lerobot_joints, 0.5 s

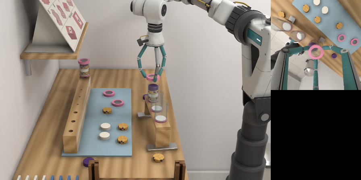R joints 116 65 -111 122 -80 86 -38, 381 -231 213, 1 0 -100, 6 -100 0, 53, tips 0 -33 199, 28 17 199, -29 17 199. Torso joints 413. Base. Camera 684 1235 868, -14 -89 -43, -99 15 1
{"j1.pos": 115.9, "j2.pos": 64.7, "j3.pos": -110.7, "j4.pos": 122.1, "j5.pos": -80.4, "j6.pos": 86.3, "j7.pos": -38.3, "grip.pos": 31, "thumb_x.pos": 0.0, "thumb_y.pos": -32.5, "thumb_z.pos": 199.2, "index_x.pos": 28.5, "index_y.pos": 17.1, "index_z.pos": 199.3, "middle_x.pos": -29.3, "middle_y.pos": 16.5, "middle_z.pos": 199.4, "t1.pos": 413.3, "forward.pos": 0.0, "left.pos": 0.0, "turn_left.pos": 0.0}

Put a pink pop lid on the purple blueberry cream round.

{"j1.pos": 114.9, "j2.pos": 63.1, "j3.pos": -110.5, "j4.pos": 123.6, "j5.pos": -80.6, "j6.pos": 85.2, "j7.pos": -35.5, "grip.pos": 22, "thumb_x.pos": 0.0, "thumb_y.pos": -25.0, "thumb_z.pos": 197.7, "index_x.pos": 19.5, "index_y.pos": 10.1, "index_z.pos": 197.3, "middle_x.pos": -19.6, "middle_y.pos": 10.2, "middle_z.pos": 197.2, "t1.pos": 413.2, "forward.pos": 0.1, "left.pos": 0.0, "turn_left.pos": 0.0}
